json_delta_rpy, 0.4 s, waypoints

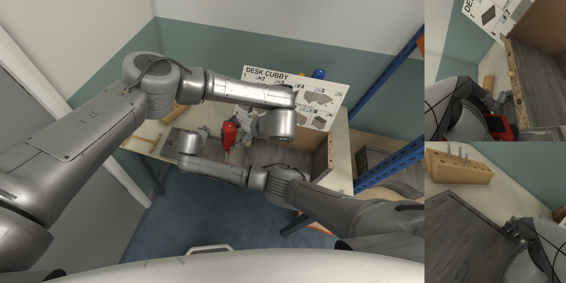R 609 17 806, -2 1 -100, 94 -35 -3, 104, tips 6 -37 116, 25 137 118, 7 136 118, -12 136 116. L 517 -109 985, -10 52 -85, -99 -12 4, 35, tips 14 -23 134, 26 -74 135, 7 -75 135, -11 -75 131. Base. Head -5 56. Camera 125 -7 1575, 56 -5 -83, -9 -100 0

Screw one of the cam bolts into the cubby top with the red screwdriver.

{"right": {"position": {"x": 0.0, "y": -0.4, "z": -2.4}, "rotation": {"roll": -0.3, "pitch": -0.6, "yaw": 0.0}, "thumb": {"thumb_x": -1.0, "thumb_y": 7.7, "thumb_z": 4.8}, "index": {"index_x": 0.2, "index_y": -1.0, "index_z": 0.5}, "middle": {"middle_x": -0.4, "middle_y": -2.5, "middle_z": 0.7}, "ring": {"ring_x": 0.1, "ring_y": -1.2, "ring_z": 0.9}}, "left": {"position": {"x": 1.4, "y": 1.1, "z": -3.0}, "rotation": {"roll": -0.2, "pitch": -0.4, "yaw": 0.0}, "grip": 0.20, "thumb": {"thumb_x": 9.0, "thumb_y": -51.0, "thumb_z": -22.0}, "index": {"index_x": -4.5, "index_y": 27.8, "index_z": -10.3}, "middle": {"middle_x": -0.8, "middle_y": 15.3, "middle_z": -5.4}, "ring": {"ring_x": -0.4, "ring_y": 6.8, "ring_z": -1.2}}}
